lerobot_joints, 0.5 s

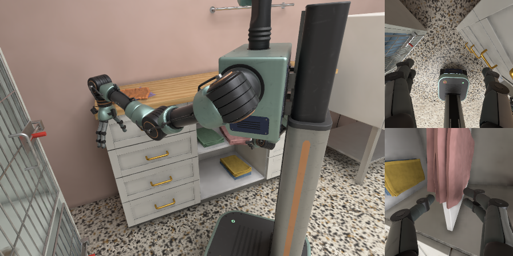R joints -43 29 71 -89 -44 156, 171 -630 485, 58 -73 -37, 23 -29 93, 55, tips 0 -37 146, 12 35 146, -12 36 147. L joints 57 -16 57 -10 -115 100, 639 91 809, 0 0 -100, 0 -100 0, 126, tips 0 75 145, 12 -74 147, -12 -74 147. Torso joints 528. Camera -54 730 1249, 39 -81 -44, -91 -40 -7
{"right_j1.pos": -42.9, "right_j2.pos": 29.4, "right_j3.pos": 70.8, "right_j4.pos": -89.1, "right_j5.pos": -44.2, "right_j6.pos": 155.6, "right_grip.pos": 44, "right_thumb_x.pos": 0.0, "right_thumb_y.pos": -37.0, "right_thumb_z.pos": 145.9, "right_index_x.pos": 11.5, "right_index_y.pos": 35.4, "right_index_z.pos": 146.2, "right_middle_x.pos": -11.5, "right_middle_y.pos": 35.6, "right_middle_z.pos": 146.6, "left_j1.pos": 57.3, "left_j2.pos": -16.4, "left_j3.pos": 57.2, "left_j4.pos": -9.7, "left_j5.pos": -115.3, "left_j6.pos": 99.7, "left_grip.pos": 100, "left_thumb_x.pos": 0.0, "left_thumb_y.pos": 75.1, "left_thumb_z.pos": 145.4, "left_index_x.pos": 11.5, "left_index_y.pos": -74.1, "left_index_z.pos": 146.5, "left_middle_x.pos": -11.5, "left_middle_y.pos": -74.1, "left_middle_z.pos": 146.5, "t1.pos": 527.7}

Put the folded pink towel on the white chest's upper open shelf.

{"right_j1.pos": -47.2, "right_j2.pos": 31.8, "right_j3.pos": 77.8, "right_j4.pos": -82.9, "right_j5.pos": -45.8, "right_j6.pos": 151.0, "right_grip.pos": 44, "right_thumb_x.pos": 0.0, "right_thumb_y.pos": -37.1, "right_thumb_z.pos": 146.1, "right_index_x.pos": 11.5, "right_index_y.pos": 35.5, "right_index_z.pos": 146.1, "right_middle_x.pos": -11.5, "right_middle_y.pos": 36.1, "right_middle_z.pos": 146.5, "left_j1.pos": 57.3, "left_j2.pos": -16.4, "left_j3.pos": 57.2, "left_j4.pos": -9.7, "left_j5.pos": -115.3, "left_j6.pos": 99.7, "left_grip.pos": 100, "left_thumb_x.pos": 0.0, "left_thumb_y.pos": 75.2, "left_thumb_z.pos": 145.4, "left_index_x.pos": 11.5, "left_index_y.pos": -74.1, "left_index_z.pos": 146.5, "left_middle_x.pos": -11.5, "left_middle_y.pos": -74.1, "left_middle_z.pos": 146.5, "t1.pos": 527.7}
